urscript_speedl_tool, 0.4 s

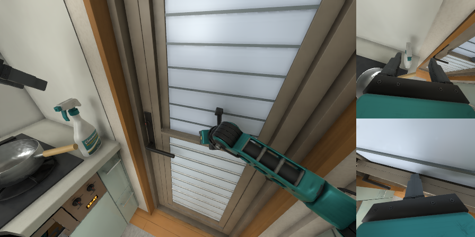R 125 377 416, -5 70 72, 100 0 7, 0. L -419 113 349, 17 67 72, 98 -1 -22, 72. Camera 478, 0 55 83, 100 0 0

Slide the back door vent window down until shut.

speedl(in_tool([-0.032, 0.000, 0.033, 0.00, 0.00, 0.00]), a=5) # right
rq_move(255) # right
speedl(in_tool([-0.029, -0.040, 0.098, 0.35, -0.12, -0.31]), a=5) # left
rq_move(61) # left
